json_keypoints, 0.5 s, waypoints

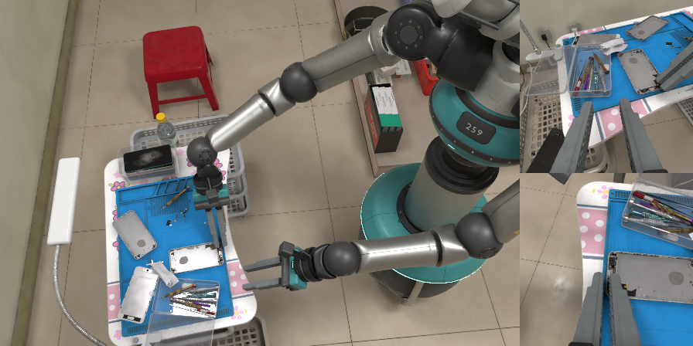R 469 -329 519, 39 51 -77, 79 -61 0, 7. L 500 -200 575, 53 -63 -56, -77 -64 -1, 30. Camera 706 80 1622, -35 -36 -87, -67 74 -5
{"right": {"points": [421.9, -389.4, 611.4, 458.1, -320.4, 519.2, 479.5, -337.1, 519.1]}, "left": {"points": [436.2, -124.0, 642.4, 480.5, -216.2, 574.8, 519.3, -184.1, 575.2]}}

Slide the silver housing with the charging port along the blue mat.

{"right": {"points": [421.6, -389.0, 600.6, 457.3, -319.7, 508.2, 479.8, -337.3, 508.2]}, "left": {"points": [436.2, -124.1, 642.4, 480.5, -216.3, 574.8, 519.2, -184.2, 575.2]}}
